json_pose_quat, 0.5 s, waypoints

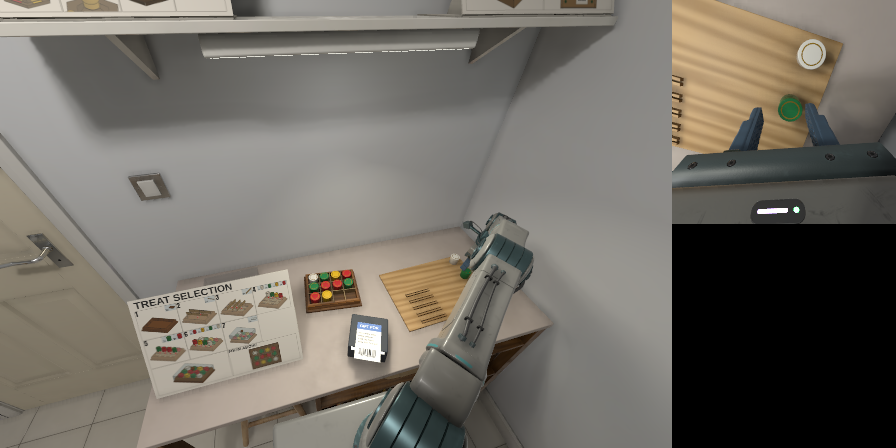R 535 -536 88, 15 7 -99, 41 -91 0, 50. Base. Head -14 40. Camera 6 129 856, 74 -19 -64, -24 -97 0
{"arm": {"position": [0.535, -0.536, 0.088], "rotation": [0.017, -0.974, -0.211, -0.083], "gripper": 0.050}, "base": [0.000, 0.000, 0.000], "head": [-0.245, 0.698]}

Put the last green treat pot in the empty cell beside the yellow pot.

{"arm": {"position": [0.534, -0.544, 0.081], "rotation": [0.014, -0.974, -0.209, -0.086]}}
